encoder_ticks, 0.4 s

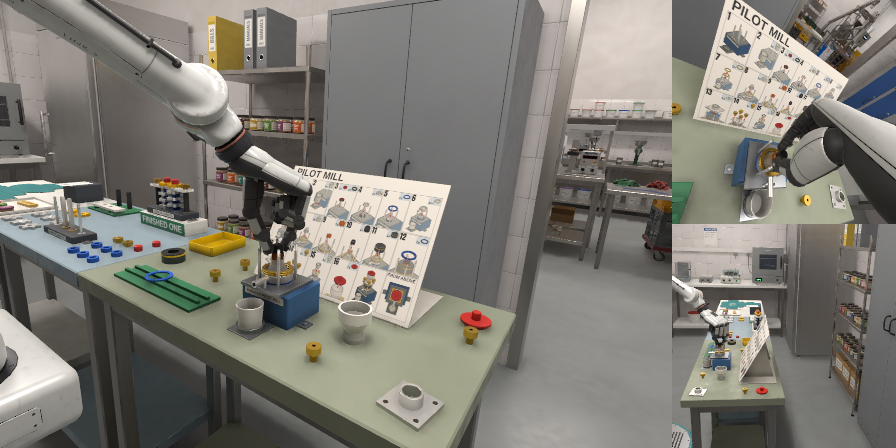R joints 18 -12 132 -14 24 5, 524 -142 148, 3 -1 -100, 92 -39 3, 3, tips 21 49 175, 24 83 177, 9 64 89, -14 61 79, -31 60 72. Torso joints 514. Base. Camera 3 -631 371, 80 55 -25, 57 -82 5
2258,1916,3550,1892,2322,2102,3,21,49,175,24,83,177,9,64,89,-14,61,79,-31,60,72,514,0,0,2048

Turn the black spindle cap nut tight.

2263,1915,3550,1907,2322,2079,8,16,45,175,25,86,176,9,64,90,-14,61,79,-31,60,72,514,0,0,2048
